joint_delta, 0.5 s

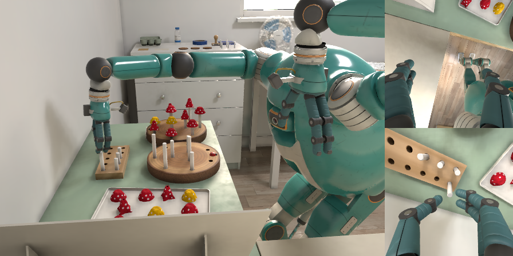R joints 121 30 -71 35 86 -90 -73, 711 -92 106, 10 2 -99, -24 97 0, 25, tips 0 -21 145, 12 21 146, -12 21 146. L joints 75 134 -16 131 -43 92 -50, 295 325 263, 0 0 -100, 0 -100 0, 126, tips 0 75 145, 12 -74 147, -12 -74 147. Torso joints 350. Base. Camera 677 874 528, -24 -90 -37, -96 27 -1

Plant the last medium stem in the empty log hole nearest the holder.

R476498501510490520506486t500508500i500493500m500492500 B500500500
